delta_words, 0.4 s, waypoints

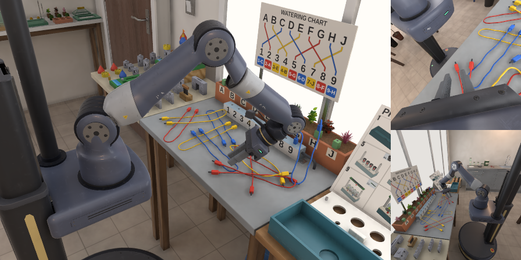R 127 643 866, -72 69 7, 9 0 100, 26. Base. Camera 1532, 1 53 85, 100 -1 0

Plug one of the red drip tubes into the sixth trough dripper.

R left 42 down 46 away 4 ccw 2 B500500500
